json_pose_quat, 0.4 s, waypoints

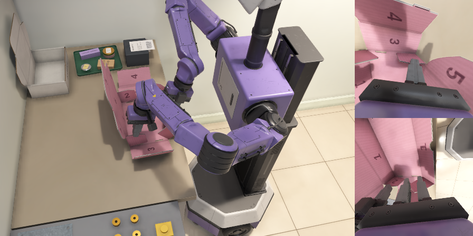R 357 18 113, 37 13 -92, -93 0 -38, 20. L 494 79 90, 24 1 -97, 97 5 24, 0. Base. Camera 526 818 1047, -16 -62 -77, -98 20 4
{"right": {"position": [0.357, 0.018, 0.113], "rotation": [0.180, -0.701, 0.684, -0.092], "gripper": 0.020}, "left": {"position": [0.494, 0.079, 0.090], "rotation": [0.085, 0.684, 0.719, 0.089], "gripper": 0.000}, "base": [0.000, 0.000, 0.000]}

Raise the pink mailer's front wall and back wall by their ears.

{"right": {"position": [0.365, -0.098, 0.117], "rotation": [0.061, -0.721, 0.690, -0.031], "gripper": 0.024}, "left": {"position": [0.482, 0.078, 0.076], "rotation": [0.090, 0.683, 0.719, 0.094]}}
